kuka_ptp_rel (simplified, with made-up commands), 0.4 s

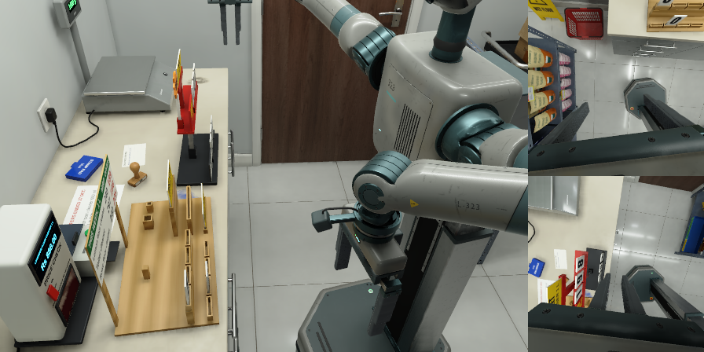R joints 144 84 -114 110 -74 115 -49, 407 -546 382, 0 0 -100, -98 20 0, 26. L joints -19 122 23 137 112 -69 55, 385 352 285, 0 0 -100, 0 -100 0, 128. Torso joints 821. Base. Camera 674 746 937, -22 -73 -64, -96 27 1

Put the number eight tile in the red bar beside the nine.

R: PTP_REL {A1 0.41, A2 0.05, A3 -0.45, A4 0.05, A5 -0.01, A6 -0.04, A7 -0.02}
